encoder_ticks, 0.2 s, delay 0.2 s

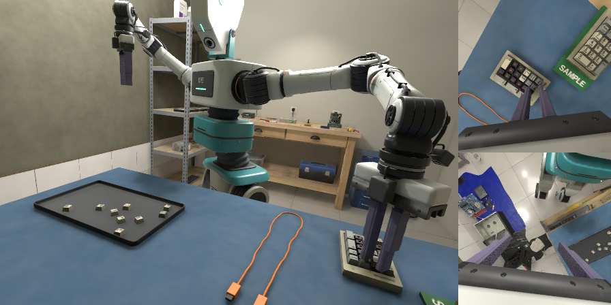R joints 134 40 -101 99 -54 102 -120, 395 -180 325, 0 0 -100, 0 100 0, 128. L joints 71 125 -94 86 103 -72 -49, 97 708 41, 0 -1 -100, 14 99 -1, 20. Torso joints 374. Camera 536 881 316, -51 -83 -25, -86 51 8
3572,2498,897,3173,1432,3208,680,128,2855,3476,982,3031,3220,1230,1486,20,374

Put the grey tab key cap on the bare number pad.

3572,2498,897,3172,1432,3208,680,128,2854,3475,979,3036,3215,1237,1492,35,374
